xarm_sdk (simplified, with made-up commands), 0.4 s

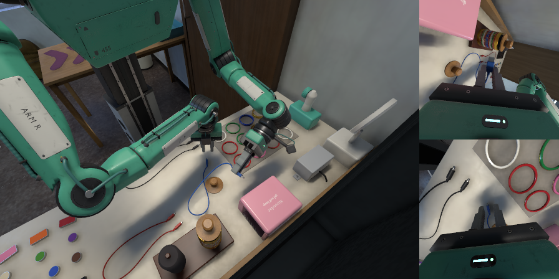R 286 78 866, 1 -1 -100, 69 72 0, 22. L 464 35 963, 2 -88 -48, 0 -48 88, 15. Base. Camera 634 -213 1479, -47 42 -78, 70 71 -5
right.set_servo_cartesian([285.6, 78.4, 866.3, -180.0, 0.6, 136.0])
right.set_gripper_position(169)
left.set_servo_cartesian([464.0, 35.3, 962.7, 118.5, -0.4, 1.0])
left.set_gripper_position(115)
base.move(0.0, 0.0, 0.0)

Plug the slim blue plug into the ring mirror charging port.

right.set_servo_cartesian([287.4, 73.9, 854.3, -180.1, 0.2, 136.4])
left.set_servo_cartesian([464.0, 35.1, 962.7, 118.5, -0.4, 1.0])
left.set_gripper_position(4)
